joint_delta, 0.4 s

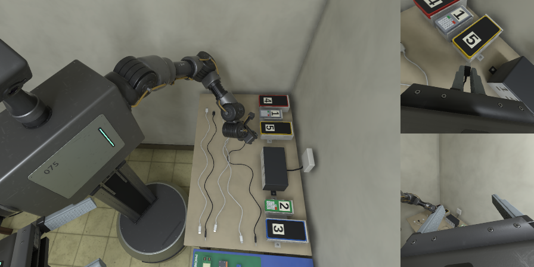R joints 100 51 -48 142 -42 -7 -71, 389 -67 746, 36 93 -7, 86 -31 41, 110. L joints -11 58 -19 103 -35 -74 139, 346 597 85, 22 60 -77, 94 -35 -1, 15. Torso joints 914. Base. Camera 569 10 1104, -37 36 -86, 78 62 -7

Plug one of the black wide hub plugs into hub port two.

R501500500498500502500500 L627580202553801591241485 T499 B500500500
